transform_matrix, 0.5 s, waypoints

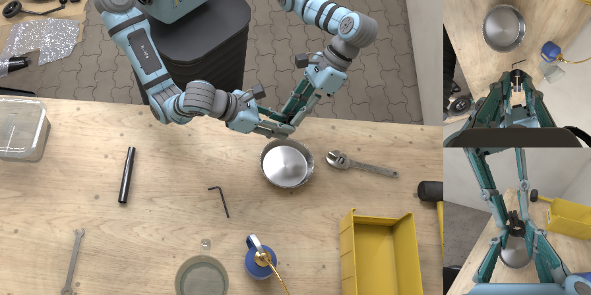R 537 -98 218, 53 64 -55, 82 -54 16, 30. L 543 -66 243, 2 -61 -79, 80 -46 38, 27. Camera 774 -507 1081, -30 27 -91, 65 76 1
right matrix: 0.192 0.823 0.534 0.537 0.538 -0.544 0.644 -0.098 0.821 0.163 -0.547 0.218; gripper: 0.030
left matrix: 0.593 0.805 0.024 0.543 0.648 -0.459 -0.608 -0.066 -0.478 0.376 -0.794 0.243; gripper: 0.027

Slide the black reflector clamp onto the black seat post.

right matrix: 0.192 0.823 0.534 0.537 0.538 -0.544 0.644 -0.098 0.821 0.163 -0.547 0.219; gripper: 0.000
left matrix: 0.597 0.802 0.033 0.543 0.646 -0.456 -0.612 -0.067 -0.476 0.387 -0.790 0.241; gripper: 0.000
